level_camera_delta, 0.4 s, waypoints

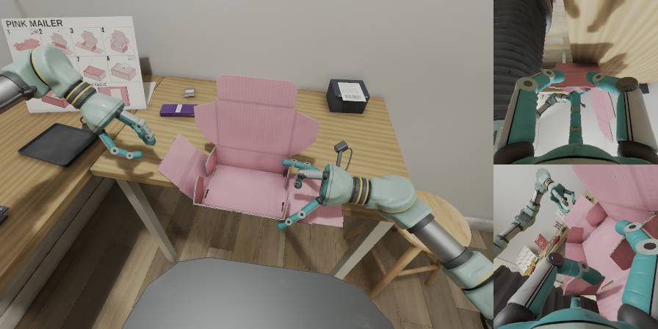R 85 440 355, -96 3 27, 8 98 15, 125, tips 0 28 102, 62 35 146, -97 56 127. L -255 418 441, 64 76 -14, -18 32 93, 38, tips 0 27 146, 24 -14 147, -23 -13 146. Base. Head 8 48. Camera 1339, 0 75 67, 100 0 0

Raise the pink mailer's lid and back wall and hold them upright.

R501506501497500501506t500500500i500513499m499500499 L509552500496497484501t500500500i500500499m500500500 B500500500
